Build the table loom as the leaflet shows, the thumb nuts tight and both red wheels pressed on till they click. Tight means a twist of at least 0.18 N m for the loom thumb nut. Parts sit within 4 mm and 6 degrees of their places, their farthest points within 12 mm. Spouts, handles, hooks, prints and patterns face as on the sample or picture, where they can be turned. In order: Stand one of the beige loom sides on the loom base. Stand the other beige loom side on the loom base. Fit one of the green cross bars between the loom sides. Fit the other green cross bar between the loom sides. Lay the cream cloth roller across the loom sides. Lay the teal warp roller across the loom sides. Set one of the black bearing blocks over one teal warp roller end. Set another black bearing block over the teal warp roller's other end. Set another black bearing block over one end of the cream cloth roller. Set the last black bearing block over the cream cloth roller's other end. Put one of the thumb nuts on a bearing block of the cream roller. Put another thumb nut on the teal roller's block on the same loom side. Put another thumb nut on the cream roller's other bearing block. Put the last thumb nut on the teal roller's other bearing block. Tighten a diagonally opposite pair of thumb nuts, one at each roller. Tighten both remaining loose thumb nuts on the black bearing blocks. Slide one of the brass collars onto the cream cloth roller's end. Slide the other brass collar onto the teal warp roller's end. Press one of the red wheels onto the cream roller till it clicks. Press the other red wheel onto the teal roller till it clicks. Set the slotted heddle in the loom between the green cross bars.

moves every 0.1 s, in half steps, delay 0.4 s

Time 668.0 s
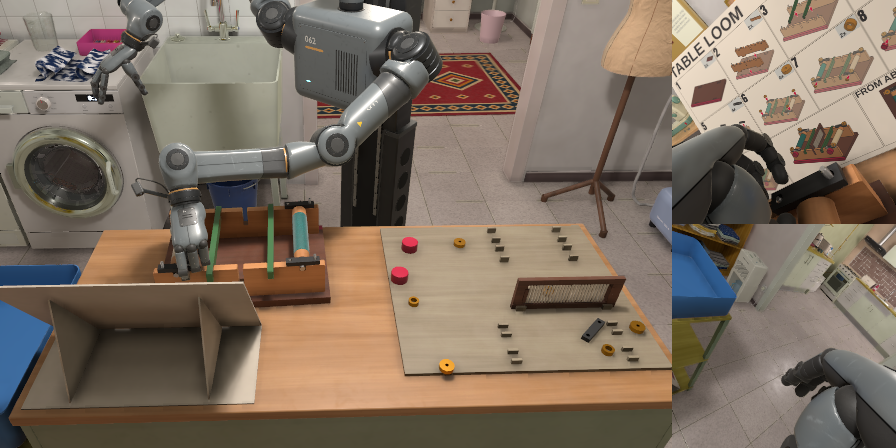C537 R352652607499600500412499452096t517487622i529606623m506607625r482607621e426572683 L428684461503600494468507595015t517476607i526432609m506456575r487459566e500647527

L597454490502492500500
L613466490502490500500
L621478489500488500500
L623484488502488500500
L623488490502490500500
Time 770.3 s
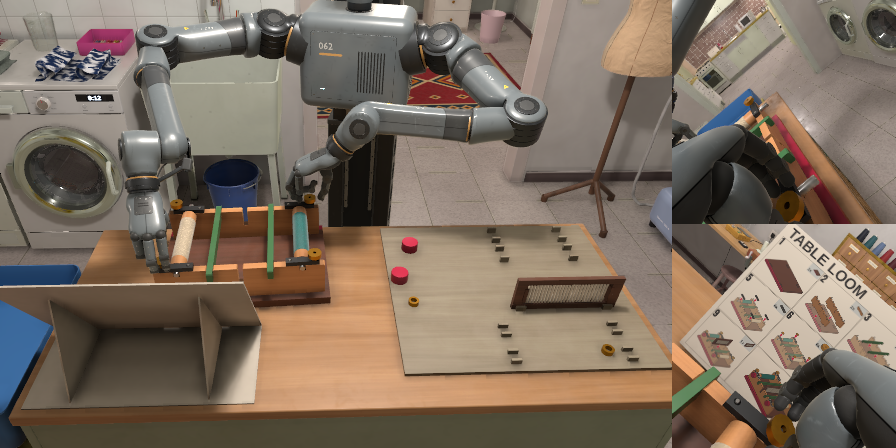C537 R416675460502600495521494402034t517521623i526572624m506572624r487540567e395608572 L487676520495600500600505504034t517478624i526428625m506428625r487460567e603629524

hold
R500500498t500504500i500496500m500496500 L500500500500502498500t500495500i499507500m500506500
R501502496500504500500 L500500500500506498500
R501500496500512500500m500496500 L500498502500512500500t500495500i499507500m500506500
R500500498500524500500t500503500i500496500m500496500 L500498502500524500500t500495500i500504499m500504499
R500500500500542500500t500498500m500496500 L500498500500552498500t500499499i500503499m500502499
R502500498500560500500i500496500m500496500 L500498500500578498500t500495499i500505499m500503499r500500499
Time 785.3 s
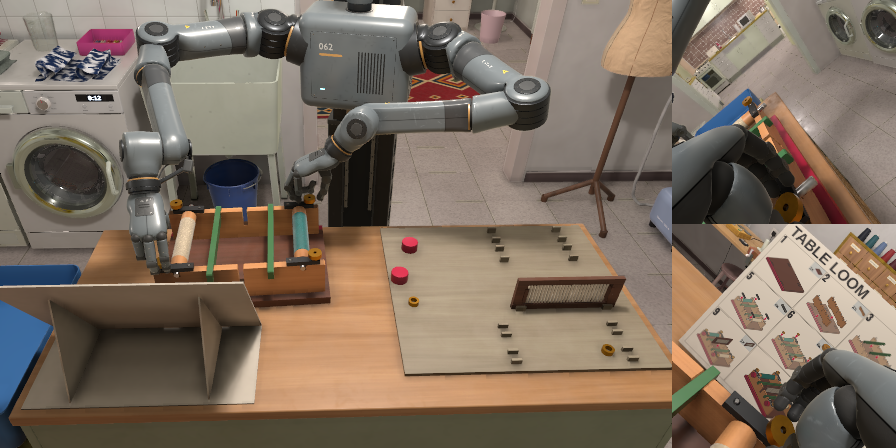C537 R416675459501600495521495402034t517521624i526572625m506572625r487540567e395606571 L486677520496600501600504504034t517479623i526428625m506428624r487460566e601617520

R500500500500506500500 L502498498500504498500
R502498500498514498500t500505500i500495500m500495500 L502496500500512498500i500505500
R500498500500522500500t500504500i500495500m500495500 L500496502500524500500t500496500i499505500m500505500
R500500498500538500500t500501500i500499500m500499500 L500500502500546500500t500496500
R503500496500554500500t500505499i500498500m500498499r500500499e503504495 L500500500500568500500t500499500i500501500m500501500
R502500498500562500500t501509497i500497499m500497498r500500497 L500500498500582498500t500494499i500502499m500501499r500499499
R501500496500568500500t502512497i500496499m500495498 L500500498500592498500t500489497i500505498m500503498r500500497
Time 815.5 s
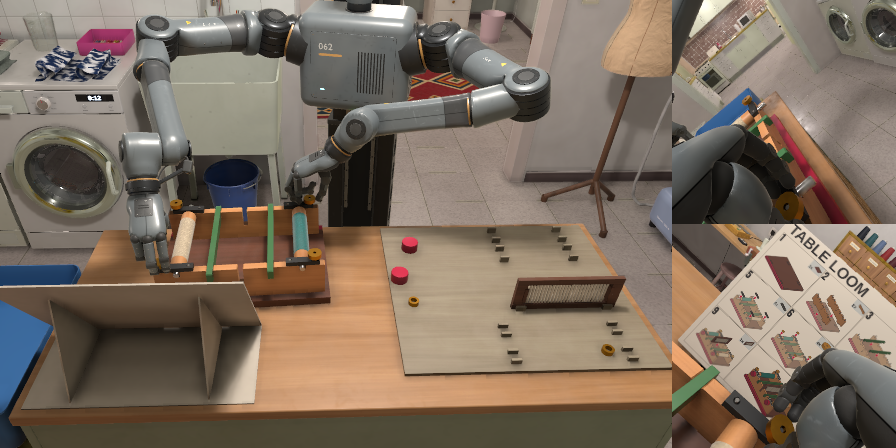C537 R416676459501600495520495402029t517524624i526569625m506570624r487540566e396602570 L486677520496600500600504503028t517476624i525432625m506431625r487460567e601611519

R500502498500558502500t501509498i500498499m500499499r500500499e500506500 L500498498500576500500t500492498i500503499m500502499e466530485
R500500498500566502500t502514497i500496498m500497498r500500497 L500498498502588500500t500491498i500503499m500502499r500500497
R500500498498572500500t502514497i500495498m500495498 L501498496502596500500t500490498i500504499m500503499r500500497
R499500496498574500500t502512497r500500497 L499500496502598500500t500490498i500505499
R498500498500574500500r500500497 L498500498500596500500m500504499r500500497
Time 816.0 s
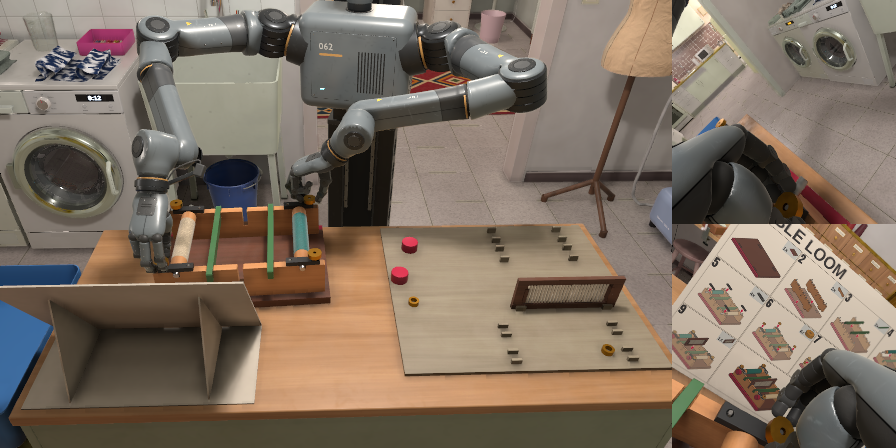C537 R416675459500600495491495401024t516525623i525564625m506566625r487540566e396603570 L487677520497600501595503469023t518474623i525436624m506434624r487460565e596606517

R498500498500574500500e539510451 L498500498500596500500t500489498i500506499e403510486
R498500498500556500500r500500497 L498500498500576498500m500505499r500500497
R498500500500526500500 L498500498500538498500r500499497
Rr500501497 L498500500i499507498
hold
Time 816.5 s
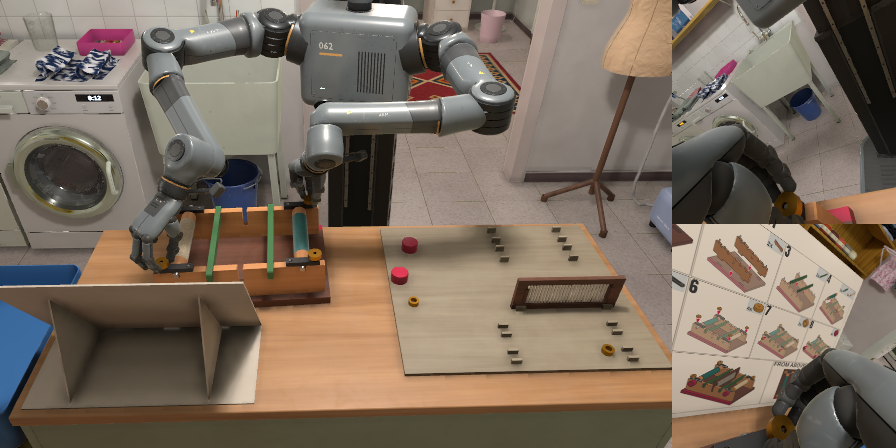C537 R416676458497600496431495428021t517528623i525564624m506566624r487540562e401607562 L487677519498600504537505407021t518473623i525436624m506435624r487460561e578617512

Rt501507498i500496499m500497499r500501498 Lr500499499
Rr500501498
hold
R498500500r500501499
hold
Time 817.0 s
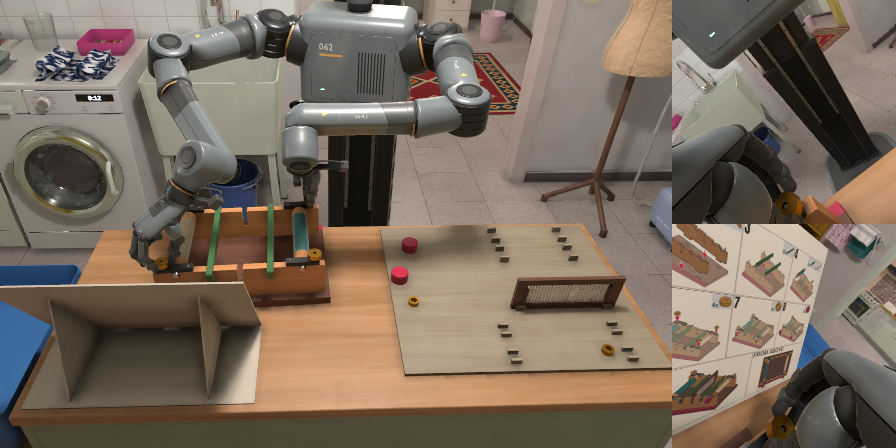C537 R416676458497600496415495447021t517528623i525564624m506566624r487541559e405608557 L487677519500600505503505400021t517472623i525436624m506435624r487459557e568617511

hold
R498500498500498500500t500504500i500498500m500498500 L496500499498498500500t500495499i500503499m500503499
R500500498500496500500t500501500i500501500m500499500 L494500501498494500500t500501500i500501500m500501500
R500498498500490500500t500499500m500501500 L494498501498488500500i500499500m500499500
R500496500500480500500t500498500i500502500m500502500 L496496501500478500500t500501500i500498500m500498500
R500496502500458500500t500498500i500502500m500503500 L498496502500448500500t499501500i500498500m500497500
R502498502500436500500t500498500i500503500m500503500 L502498502500418500500t499502500i500498500m500496500e580486508
R501498504500428500500t500498500i500503500e468482547 L503498505500406500500t499504500i501494500m500495500r500501504
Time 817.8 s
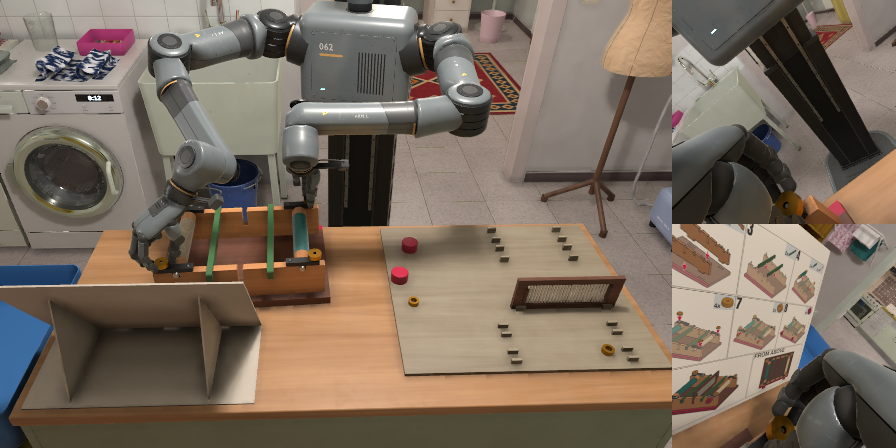C537 R416675458496600497417495445023t517527623i525565624m506567624r486542556e405608557 L487677519500600504506504400023t518474624i525435625m506435624r487458557e568617511

R499498504500428500500t500498499 L501498504500404500500r500502506
R498498502500430498500 L499498504500408500500i500496500r500502506
R498502502500434498500 L499500504500414500500t500501500i500499500r500500506
R498500502500438498500i500502500m500501500r500499504 L500502500500420502500r500500504
R499502504500442498500t500500501r500499505 L502504500500424502500r500500503
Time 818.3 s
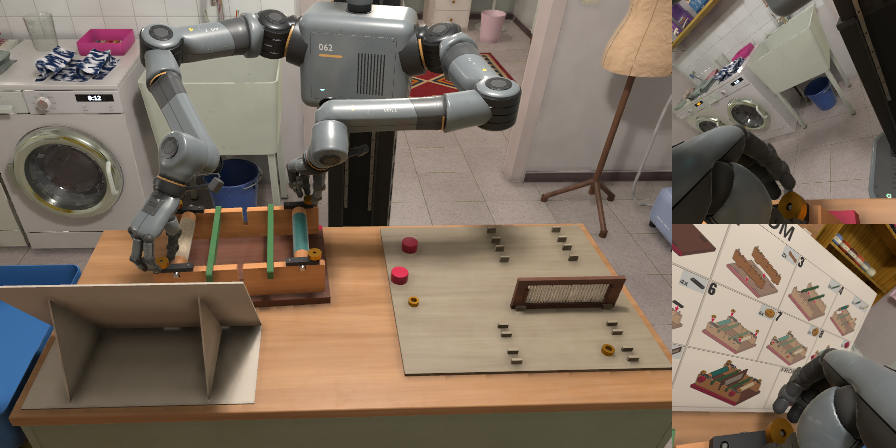C537 R416675458498600495453495412030t517523623i525568624m506570624r486542556e399605565 L487676520498600503565504424031t517477624i526430625m506430624r487459558e583614513

R499504504500448500500i500502500r500500506e503486496 L504506501500430502500
R502504502500468500500t500500501r500499506 L502504500500456502500r500500501e518530510
R502500498500488500500m500501500r500499505
Rr500499504
Ri500501500
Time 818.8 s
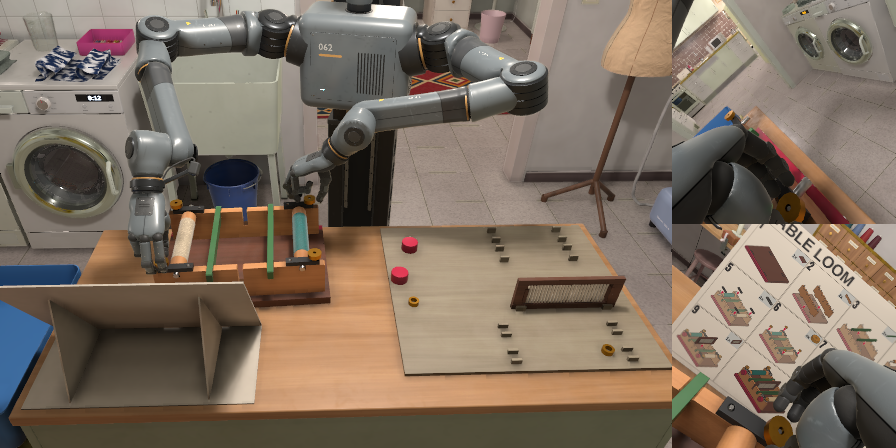C537 R416675459501600495511495401032t517522623i526571624m506571624r487541560e396602570 L486677520497600501600503491034t517479624i526428625m506428624r487460566e598607518

R500500502
hold
Rt500505500i500496500m500496500 Lt500494500i500505500m500505500
R500500502498504500500i499492500 L502498500500502502500
R500500502498510500500t500505500i500496500m500496500 L500498500500508502500i500505500
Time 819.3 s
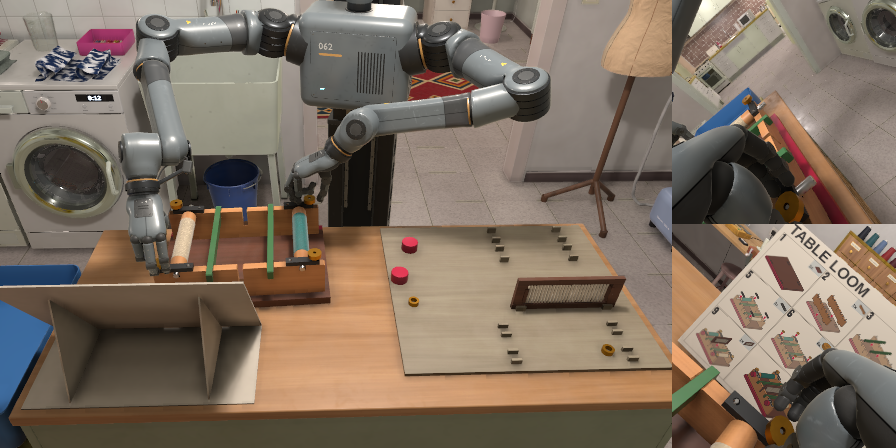C537 R416676459501600495520495402033t517522624i526572624m506572624r487540566e397601569 L486677520496600501600504504035t517479624i526428625m506428624r487460567e601611519

R500498500500516500500t500499500i500496500m500496500 L500496502500516500500t500500499i500505500m500505500
R500498498500528500500i500497500m500496500 L500498502500534498500t500498499i500501500m500501500
R500500498500542502500m500496500e498518502 L500500500500554498500t500493498i500502499m500501499r500500499
R500502498500552500500t501505499i500500499m500499500 L498500500500566500500t501489498i500503499m500503499r500500497e470500486
R500502498500560500500t501511498i500499499m500498499r500500498 L500498500500578500500t501488497i500505498m500504498e462538484
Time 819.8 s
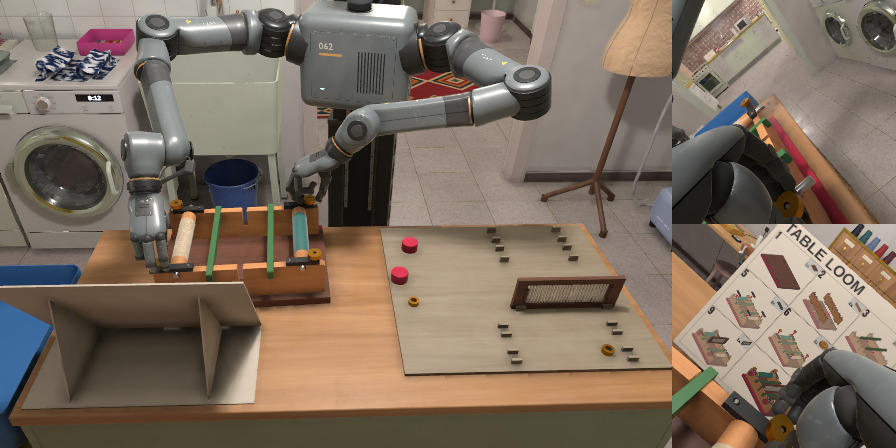C537 R416675459501600495515495401025t517526624i525566624m506568624r487541567e396601570 L487677520495600501600505500026t517475624i525433625m506433624r487460567e601611519

R500498498498568500500t501515497i500497499m500496498r500500497 L502498498500592500500m500504499r500500497
R500500498498574500500t501513497 L500500498500598500500t500489498i500506499m500504499r500500497
R498500498500574500500i500495499m500494497r500500497 L500500498500598498500r500500497
R498500498500572500500r500500497 L500500498500596498500r500500497
R498500498500572500500m500494498 L500502498500594498500m500505498r500500497e404510489
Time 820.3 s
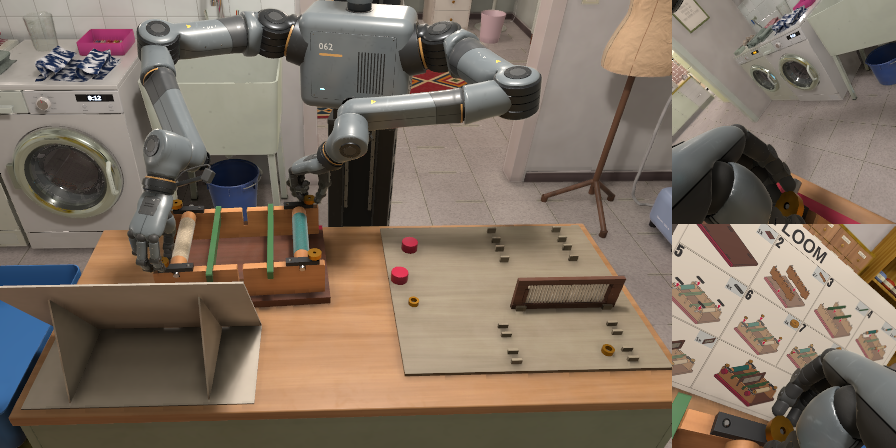C537 R416675459499600495470495405022t517527623i525564624m506566624r487541566e396604569 L487677520497600502583504444021t518472623i525434624m506435624r487460564e594609516

R498500500500550500500r500500497 L500502498500564498500
L500502500500526498500r500499498
hold
Rr500501497
Lt500489497r500499499
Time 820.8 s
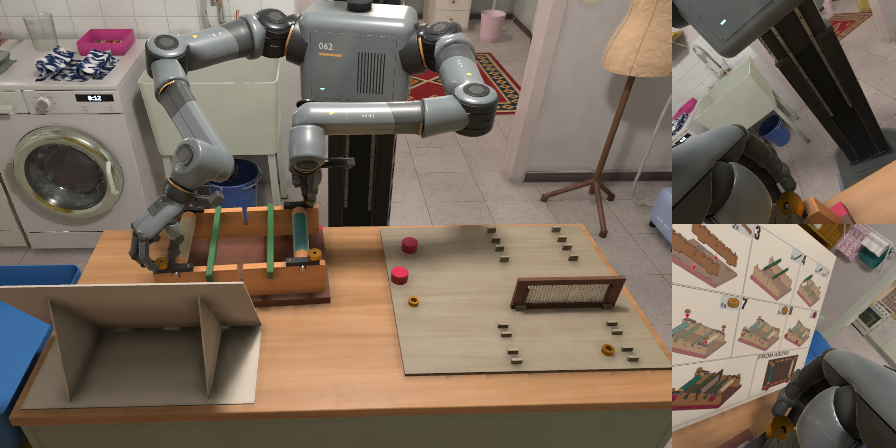C537 R416676458497600496417495445020t517528623i525564624m506566624r487541561e403609559 L487677519499600505509505401021t517472623i525435625m506435624r487460559e572617511

hold
Rt501507499i500498500m500497499 Lt500494498i500503499m500503499
R500500498502498500500t500501500i500499500m500499500r500500501 L496502499498498500500t500499500i500501500m500501500r500501500
R499500496502494500500t500499500i500501500m500501500 L494500499498494500500t500501500i500499500m500499500r500501501
R500498498500488500500t500499500i500502500m500502500 L496498499500488500500t500502500i500498500m500498500
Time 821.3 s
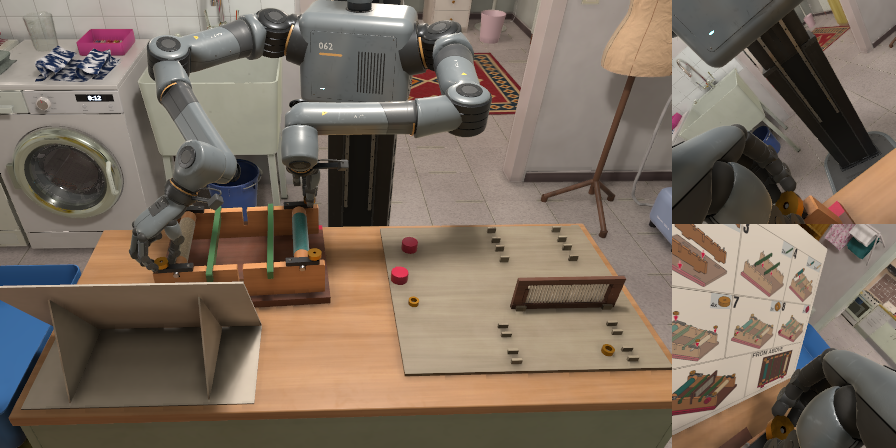C537 R416676458497600496415495447020t517528623i525564624m506566624r487542557e405610557 L487677519500600505504505400021t517472623i525435625m506435624r487458558e568617511

R500496500500474500500t500499500i500503500m500503500 L498498500500470500500t500502500i500498500m500497500
R500498502500450500500t500498500i500503500m500503500 L500498502500438500500t500502500i500498500m500497500e560492504
R501498504500432500500t500497500i500504500m500503500 L501496504500412500500t500504500i500496500m500496500r500500502
R501498504500426498500t500497499 L501496504500404502500r500501505
R500496502500428498500e476482538 L501498504500406502500m500497500r500501506e586468519
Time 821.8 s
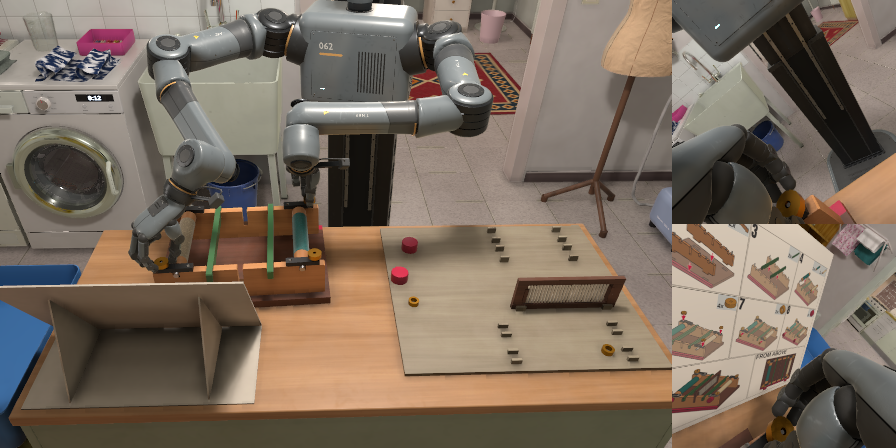C537 R416675458496600497419495441024t516525624i525565624m506567624r487542558e404609558 L487677519500600504511504401025t517474623i525433625m506433624r487459558e569617511

R500498502500432500500i500501500m500501500r500499503 L499498504500410502500r500500506
R500500502498436500500i500502500m500501500r500499505 L498498502500416502500r500500504
R500502502498440498500m500501500r500499506 L500502500500422502500
R497504504500442498500r500500505 L502504500500424502500
R500502502500452500500r500500504 L502504500500436502500
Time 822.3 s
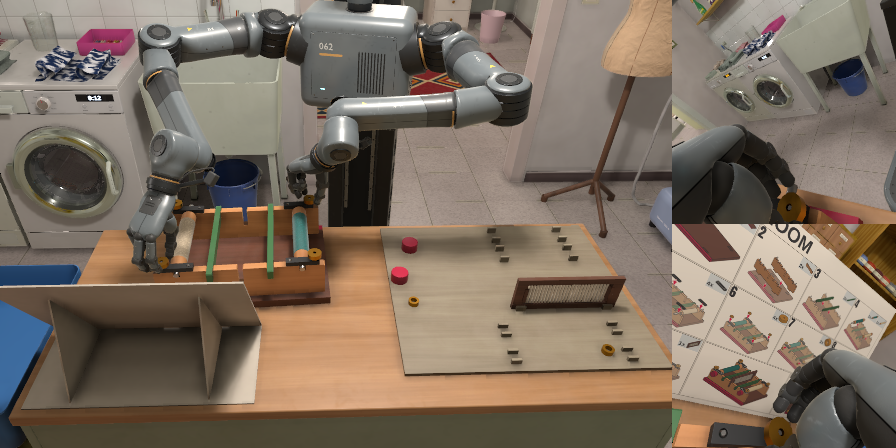C537 R416675458498600496469495405032t517522623i526569624m506571624r487542558e397606568 L487676520498600502580503441033t517478623i526428625m506429624r487460563e589612514

R502502500500474500500i500501500 L502502500500466502500
hold
hold
R498500502
Rt500503500i500497500m500496500 Lt500496500i500505500m500504500
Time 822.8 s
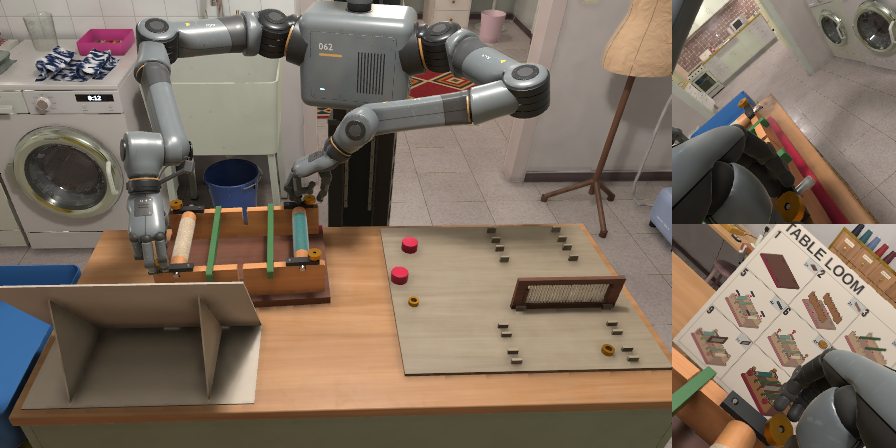C537 R416675459501600495519495402034t517521623i526571624m506572624r487540566e396604571 L487677520496600501600504503034t517478623i526428625m506428624r487460566e600609519

R502500500500502500500t500509500i499491500m500495500 L500502500500502502500t500495500
R502500498500508502500t500506500i500497500 L500500502500508502500i499506500m500504500
R502500498500516502500t500503500i500497500m500495500e503490496 L500498502500514500500t500499500i500505500m500504500
R500498498500526500500t500499500i500501500m500499500 L498498502500528498500t500502500m500504500
R500498498500538500500t501504499i500498500m500498499r500500499 L500498500500550498500m500504500
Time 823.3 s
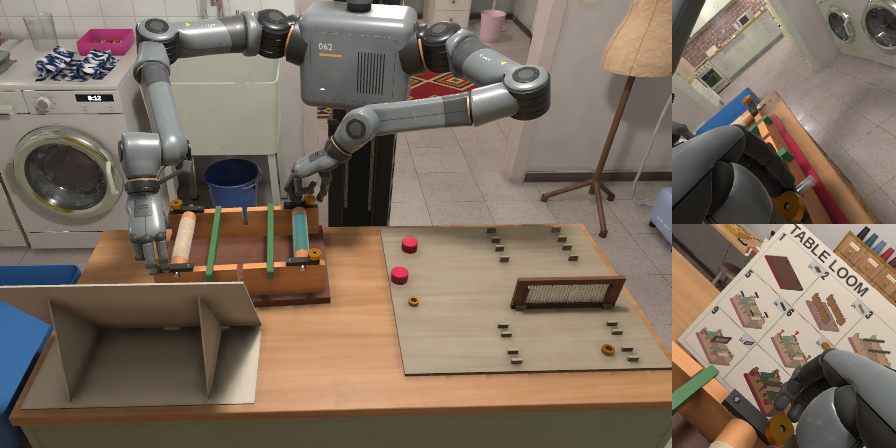C537 R416676459501600495520495402031t517522623i526570624m506570624r487540566e396604570 L487677520496600500600504503030t517477623i526430625m506430624r487460566e600611519

R500500498500550500500t501510498i500496499m500497498r500500497 L500498500500564500500t500496499i500502499m500500499e468490485
R500500498500558500500t501511498i500495499m500496498e504516491 L500500500500576500500t501490499i500504499m500501499r500500498e468534485
R500500498498566500500t501511498i500495499m500495499r500500497 L504502499500588500500t501486497i500506498m500503498r500500497
R500500498498572500500i500495499m500494498r500500497 L503500496502596500500m500503499
R500500498500574500500i500495499 L499500496502598498500i499508498m500505499r500500497
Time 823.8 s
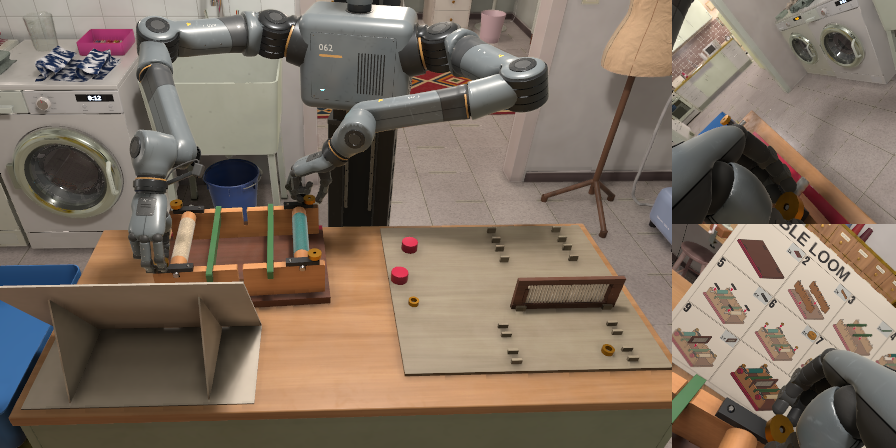C537 R416675459499600495495495400023t516526623i525566624m506566624r487540566e396603570 L487677520496600501597504474025t517476623i525436625m506435624r487460566e597605518

R498500498500574502500t502510498i500494499m500493498r500500497e530508453 L498502498500598498500r500500497
R498500498500574502500m500494498r500500497 L500502498498598500500
R498500498500554500500t502511497i500495499 L500502498500570500500r500500497
R500500500502524500500r500501497 L500502498500530498500
L500502498498508498500
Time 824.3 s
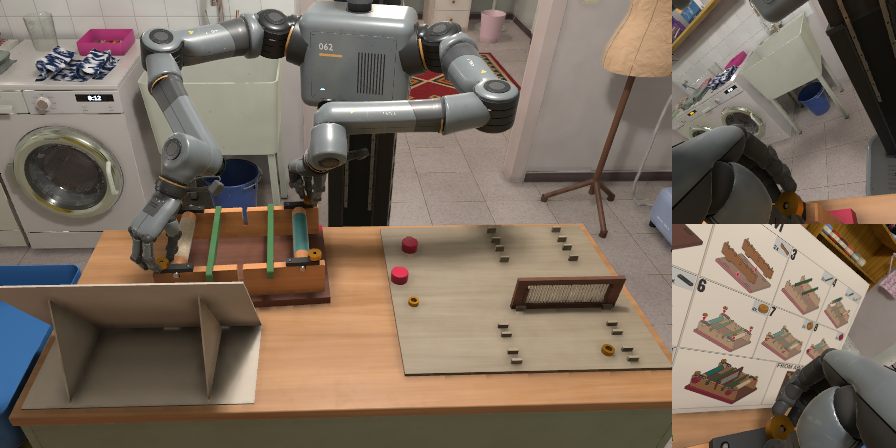C537 R416676458497600496436495424021t516528623i525564624m506565624r487541561e399608564 L487677519498600504544505410020t517472623i525436625m506435624r487460563e583615513

Lr500499498
R500500500500500500500
Rr500501499
Rt501508498i500497499m500496499 Lt500492499i500505499m500503499
R500500498500498500500t500502500i500499500m500499500r500501500 L496500499500498500500t500498500i500501500m500501500
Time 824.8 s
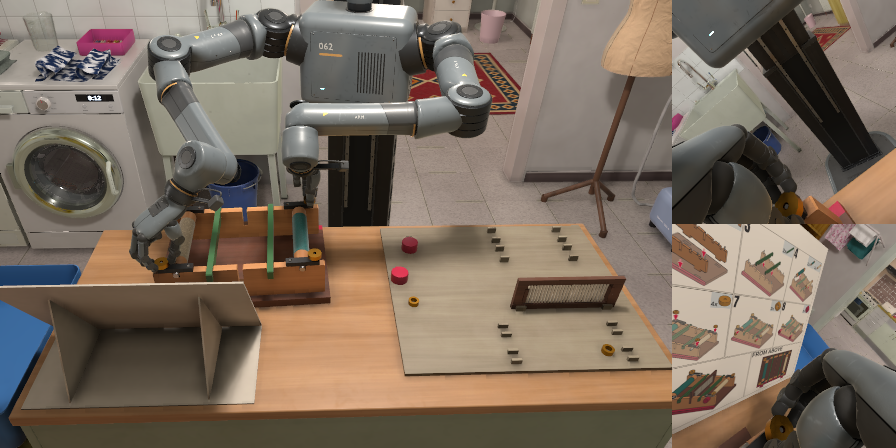C537 R416676458496600497415495448020t517527623i525564624m506565624r487541557e405609557 L487677519500600505504505400020t517473623i525437625m506435624r487460559e569617511

R501500496500494498500t500499500i500501500m500501500r500499501 L496500499498494500500t500501500i500499500m500499500r500500501
R502498498500488498500t500499500i500501500m500501500 L496498501498488500500t500501500i500499500m500499500
R502498500500478500500t500498500i500502500m500502500 L496496501500476500500t500502500i500498500m500498500e518492500
R500498502500456500500t500497500i500503500m500502500 L498498500500446500500t500502500i500498500m500497500
R500498502500436500500t500496500i500504500m500504500e467484540 L502498502500418500500t500505500i501494500m500495500r500501502e582486508
R499498504500428500500 L503498505500404500500t500504500i501493499r500501504
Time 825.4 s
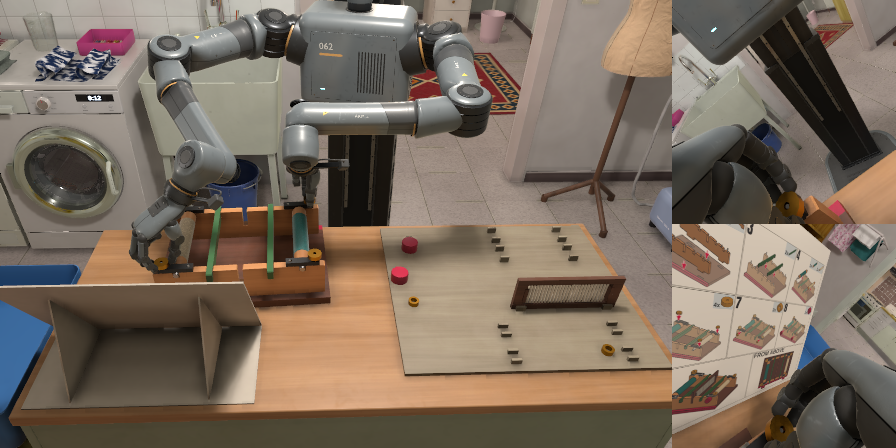C537 R416675458496600497416495446022t516526623i525564625m506565625r486542557e405609557 L487677519500600504506504400022t517474624i525436625m506435624r487459558e569617511

R499498504500426498500t500497500 L501498504500404502500t500502500m500497500r500501506
R499500504500430498500t500499500i500503500m500502500r500500502 L499498504500410502500i500498500r500500505e573468521
R498498502498436498500r500499505 L499500504500416502500m500499500r500500504
R498500502498440498500t500501500r500499505e493484513 L500502502500422502500i500501500
R498504502500444500500r500499506 L502504500500426502500
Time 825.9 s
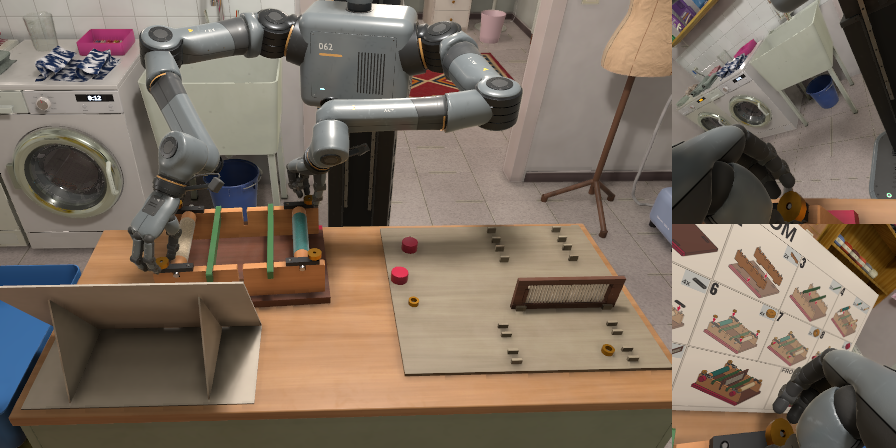C537 R416675458498600496455495411031t516522623i526569624m506570625r487541557e399606565 L487677519498600503567503426033t517479624i526428625m506429624r487460561e584614513

R498504502500448500500r500500505 L502506498500434502500
R502504502500468500500 L502504500500460502500
L500502500500484500500
hold
hold
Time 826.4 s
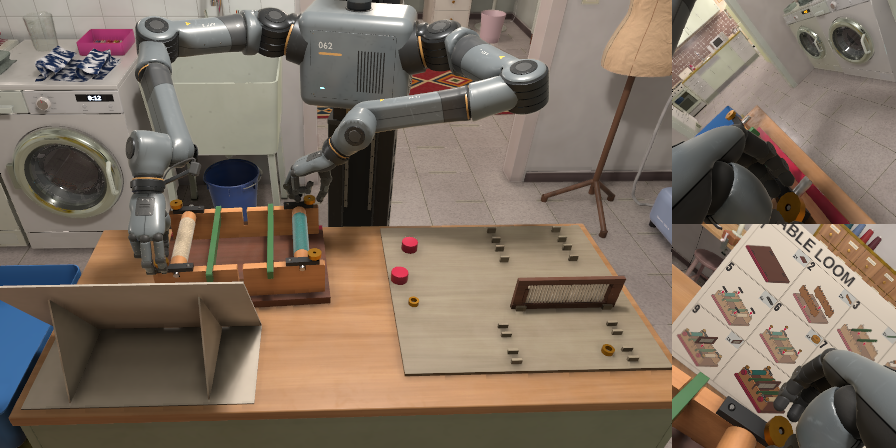C537 R416676459501600495511495401033t517522623i526571624m506572625r487540564e396603570 L487677520496600501600504492034t517479624i526428625m506428624r487460566e598607518

hold
hold
hold
R502500500
hold
